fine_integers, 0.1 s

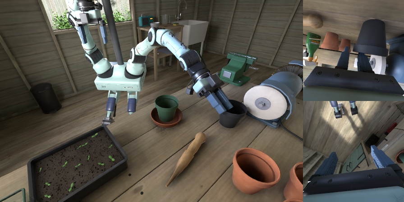R 292 58 253, 0 0 -100, 0 100 0, 94. L 548 612 88, 68 53 -50, -62 79 0, 26. Camera 979 424 411, -81 -13 -58, -13 99 -4
29170,5819,25312,-10,31412,5,9400,54805,61161,8759,-6948,20069,3962,2581

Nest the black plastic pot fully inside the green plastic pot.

29167,5810,25318,-9,31414,4,9400,55896,62083,7856,-6943,20046,3967,2581
